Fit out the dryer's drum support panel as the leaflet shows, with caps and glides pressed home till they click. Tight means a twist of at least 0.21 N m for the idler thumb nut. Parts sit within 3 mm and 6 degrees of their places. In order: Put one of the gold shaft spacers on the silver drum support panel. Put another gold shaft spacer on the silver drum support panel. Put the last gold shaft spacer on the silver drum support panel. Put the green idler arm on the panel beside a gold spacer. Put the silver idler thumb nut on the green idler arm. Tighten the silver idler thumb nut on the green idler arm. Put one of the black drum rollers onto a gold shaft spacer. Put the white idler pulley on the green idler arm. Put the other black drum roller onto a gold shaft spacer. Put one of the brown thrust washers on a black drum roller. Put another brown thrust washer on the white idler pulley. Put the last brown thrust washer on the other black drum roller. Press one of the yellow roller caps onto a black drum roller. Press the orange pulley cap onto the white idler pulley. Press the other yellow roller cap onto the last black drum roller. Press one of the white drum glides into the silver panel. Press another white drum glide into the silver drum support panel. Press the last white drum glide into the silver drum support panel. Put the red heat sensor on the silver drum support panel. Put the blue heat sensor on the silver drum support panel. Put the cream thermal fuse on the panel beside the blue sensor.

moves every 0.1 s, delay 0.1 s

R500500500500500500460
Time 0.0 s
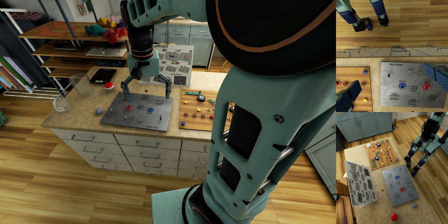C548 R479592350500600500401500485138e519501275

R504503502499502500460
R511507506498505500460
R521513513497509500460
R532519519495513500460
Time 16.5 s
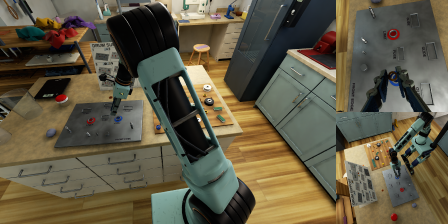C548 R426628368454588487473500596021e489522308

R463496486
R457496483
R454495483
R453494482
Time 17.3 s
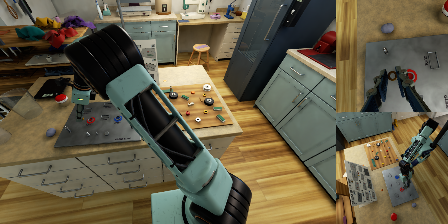C548 R389624353455588488474500597021e475528301

R463498486
R470502488
R477505491
R486507495
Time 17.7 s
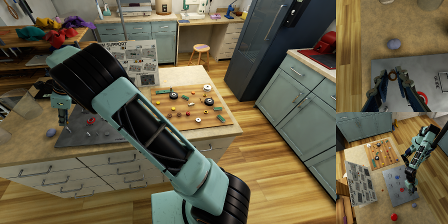C548 R374624347455589488474500597021e467534299

R494507498
R499505499
R500502500
hold
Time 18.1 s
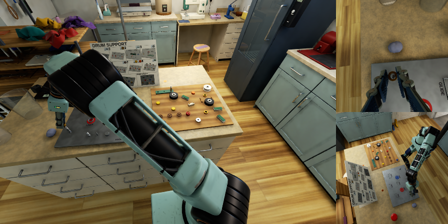C548 R372627346454588488474500597021e465536299

hold
hold
R501502500
R501505501
R501506501
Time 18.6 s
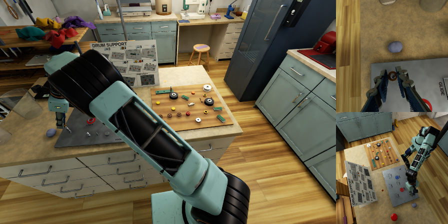C548 R372627346454588488474500597021e465537299

R500505501
R500505500
R500506500
R500506500
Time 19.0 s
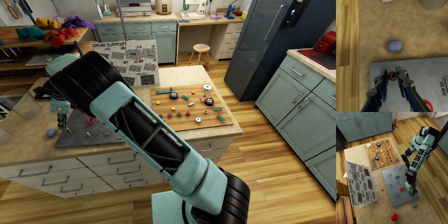C548 R372630346454588488474500597021e464537299

R500506500
R501506500
R500505500
R500505500
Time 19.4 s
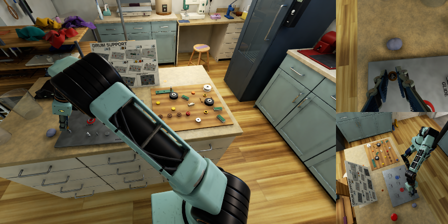C548 R372633346454588488474500597021e464538300

R500505500
R500505500
R500506500
R500506500
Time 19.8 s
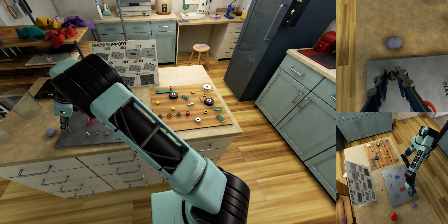C548 R372635346454588488474500597021e464539300

R500506500
R500506500
R500506500
R500505500
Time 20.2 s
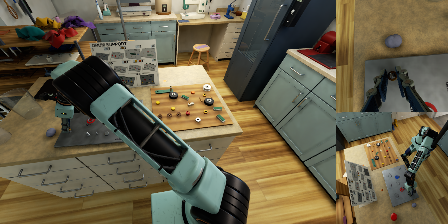C548 R372638346454588488474500597021e463540301

R500505500
R500505500
R500505500
R500506500
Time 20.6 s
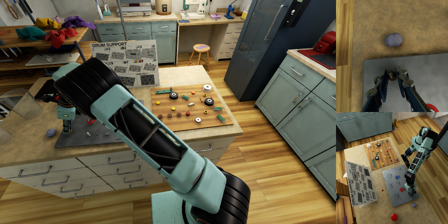C548 R372640346454588488474500597021e463541301

R500505500
R500504500
hold
hold
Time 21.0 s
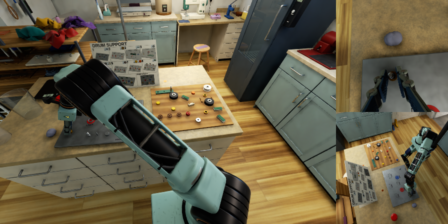C548 R372642346454588488474500597021e462542302

R500502500500500499510
hold
hold
hold
R500497499
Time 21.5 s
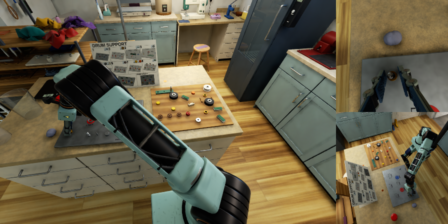C548 R372642347455588488474500597031e462542302

R501488499e501495495
R507480502500500501505e506488494
R521476505
R536477509500501500500
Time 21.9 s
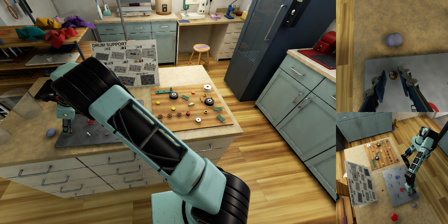C548 R373637346455588488474500597032e463540300

R546483509
R550489509500501500500
R551493510
R552494511499501499500
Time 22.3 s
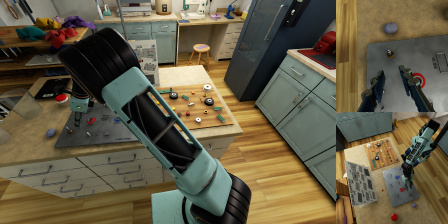C548 R391630350454588489476499597036e475527299

R551494511499501499500
R551494511
R552493510500501499500
R551493510
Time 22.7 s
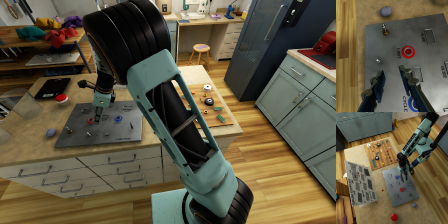C548 R414627355453588490477499597036e487519300

R550494510499501499500
R550495511
R550496511
R552496511500501499500e516494500
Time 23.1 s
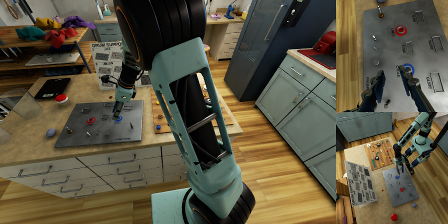C548 R436624360453588490479500598036e497513300

R552497510
R550498509499501500500
R551499511
R551500510500501499500
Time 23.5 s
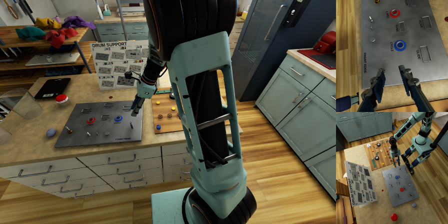C548 R459622364453588491480499598036e505511300

R550501510500501499500
R550501510
R552502511499501499500
R552503510
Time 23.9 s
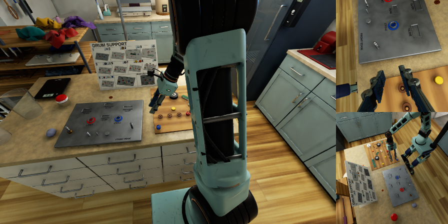C548 R482623369453588492482499598036e512511303

R551504510500501500500
R551505511500501500500
R551505511500502499500e511509517
R550505510e512510517
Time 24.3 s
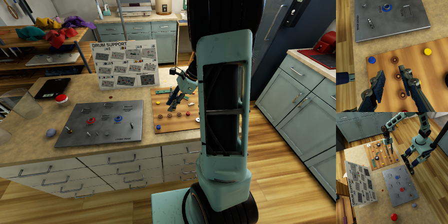C548 R504624374453588492483500599036e518513309

R550505509500501500500e515511518
R551505510500501500500
R551505511
R550505510500501499500
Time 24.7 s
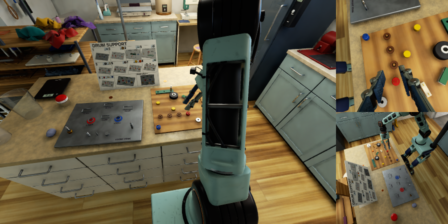C548 R527626378453588493485500599036e525518317

R546505509
R540506508500501500500
R532509507
R523511505
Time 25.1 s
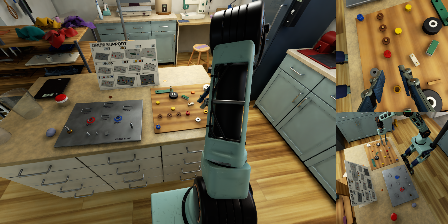C548 R547629382453588493486500599036e535525325

R512511502
R505508501
hold
R500501500
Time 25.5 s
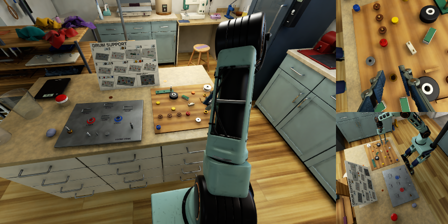C548 R554633384453588493486500599036e539529329

hold
hold
R500504499
R501508498
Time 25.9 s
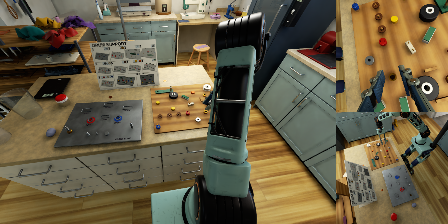C548 R554633384453588494487500599036e539529329

R501514497
R501517498
R500516499
R500513499
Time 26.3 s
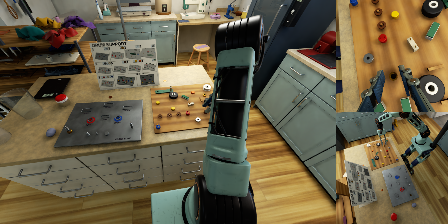C548 R554639383453588493487500599036e539531330

R500509499
R500506500
hold
hold
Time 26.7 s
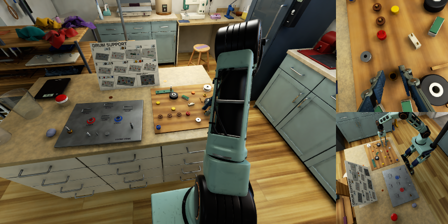C548 R554643383453588494487500599036e540533332

R500500500501500499481
hold
R500500500500500500500
hold
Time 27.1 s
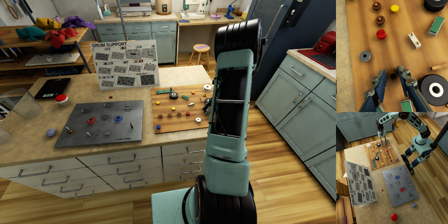C548 R554643383454588494487499599024e540533331

R500500500
hold
R500500500500500500494
hold
hold
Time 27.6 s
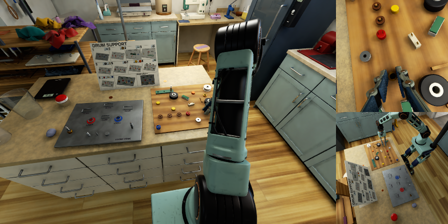C548 R554643383453588494487500599021e540533331

hold
hold
R500492500
R497483499
R484477496
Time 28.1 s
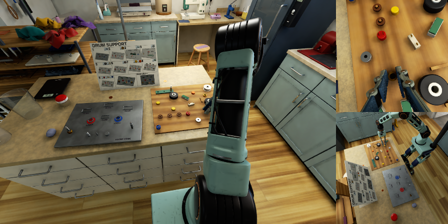C548 R554640382453588494487500599021e539531330

R469476492e479479483
R458479489e474477480
R454486488
R451490487
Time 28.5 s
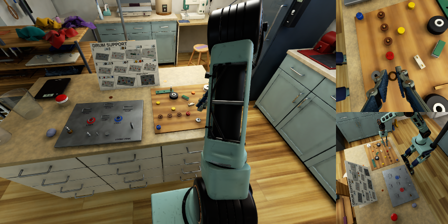C548 R540632379454588495487499599021e532523324

R450491487
R450491487
R451491487
R451491487
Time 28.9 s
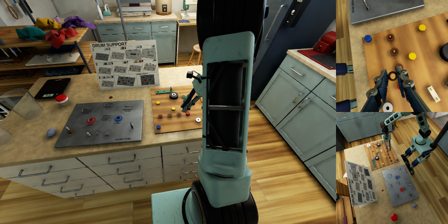C548 R518628373454588494487500599021e523515313

R450492487
R449493488
R450494488
R451495487
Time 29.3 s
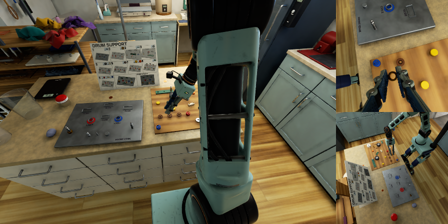C548 R496625367454589494487500599021e517510304

R451495487
R450496487
R450498487
R450499487
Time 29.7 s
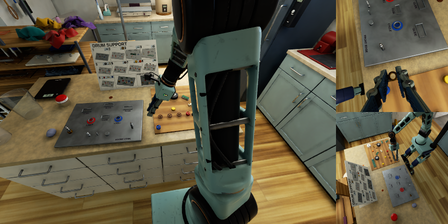C548 R474623361454588494486500599021e512508297

R450499487
R449500487e484502493
R449501487e482503494
R450503487
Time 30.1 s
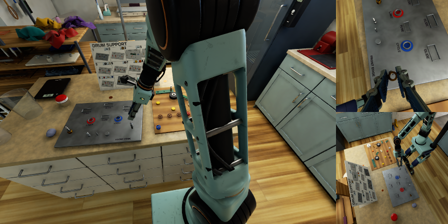C548 R451623355454589493486500599021e506508294

R450504487
R450504488
R451503487
R451504487
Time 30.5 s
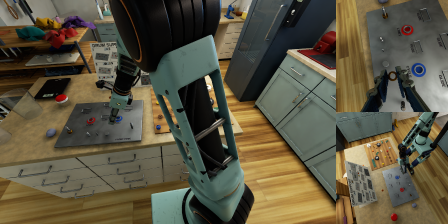C548 R429625349454589493486501599021e498510293

R450504487
R453504488
R459505489
R466508491
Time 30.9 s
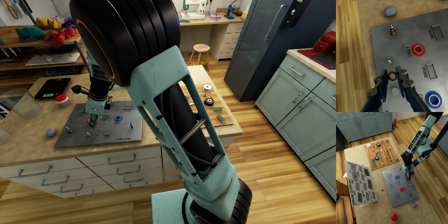C548 R408626344454589493486501599021e488515293

R475510494
R485510496
R493508498
R498505500
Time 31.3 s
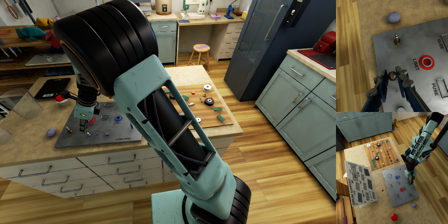C548 R399631341454588493486501599021e481519293

hold
R501500500
hold
hold
R500502500
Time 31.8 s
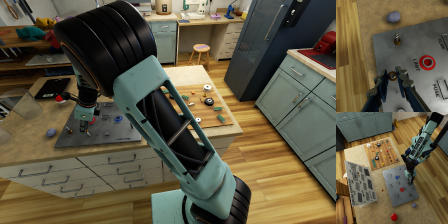C548 R398631341454588493487500599021e480519294

R500504500
R500506500
R500506500
R500506500
